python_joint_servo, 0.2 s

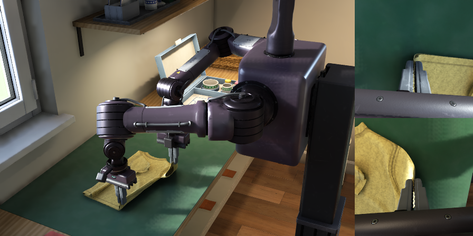R joints 88 29 -111 101 -68 -6 70, 433 -98 80, 0 1 -100, -100 -3 0, 3. L joints 89 24 -120 80 -61 5 53, 507 141 43, -4 1 -100, 100 -8 -4, 2. Torso joints 785. Base. Camera -205 1085 954, 41 -79 -46, -89 -45 -2
right.servo_j([1.537, 0.497, -1.934, 1.763, -1.196, -0.102, 1.216])
right.gripper.move(0.003)
left.servo_j([1.550, 0.414, -2.092, 1.404, -1.067, 0.091, 0.931])
left.gripper.move(0.002)
torso.move(0.785)
base.move(0.000, 0.000, 0.000)

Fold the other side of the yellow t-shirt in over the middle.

right.servo_j([1.566, 0.475, -1.923, 1.700, -1.219, -0.055, 1.208])
right.gripper.move(0.000)
left.servo_j([1.548, 0.383, -2.092, 1.342, -1.085, 0.136, 0.906])
left.gripper.move(0.000)
torso.move(0.788)
